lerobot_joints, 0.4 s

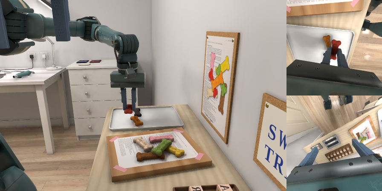R joints 125 33 -99 102 -59 94 -112, 402 -109 316, 0 0 -100, 0 100 0, 110. L joints 81 69 -92 115 -98 82 -35, 397 310 64, 0 0 -100, -99 -15 0, 19. Torso joints 414. Base. Camera 599 -361 322, -21 93 -30, 98 22 -2
{"right_j1.pos": 125.3, "right_j2.pos": 32.6, "right_j3.pos": -99.5, "right_j4.pos": 101.9, "right_j5.pos": -59.2, "right_j6.pos": 93.9, "right_j7.pos": -112.0, "right_grip.pos": 100, "left_j1.pos": 81.0, "left_j2.pos": 68.9, "left_j3.pos": -92.3, "left_j4.pos": 114.8, "left_j5.pos": -97.5, "left_j6.pos": 81.9, "left_j7.pos": -35.1, "left_grip.pos": 18, "t1.pos": 414.0, "forward.pos": 0.0, "left.pos": 0.0, "turn_left.pos": 0.0}

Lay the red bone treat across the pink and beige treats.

{"right_j1.pos": 125.3, "right_j2.pos": 32.7, "right_j3.pos": -99.5, "right_j4.pos": 102.0, "right_j5.pos": -59.2, "right_j6.pos": 93.9, "right_j7.pos": -112.0, "right_grip.pos": 100, "left_j1.pos": 81.3, "left_j2.pos": 48.7, "left_j3.pos": -91.0, "left_j4.pos": 103.0, "left_j5.pos": -97.8, "left_j6.pos": 84.0, "left_j7.pos": -43.3, "left_grip.pos": 13, "t1.pos": 414.1, "forward.pos": -0.1, "left.pos": 0.0, "turn_left.pos": 0.0}
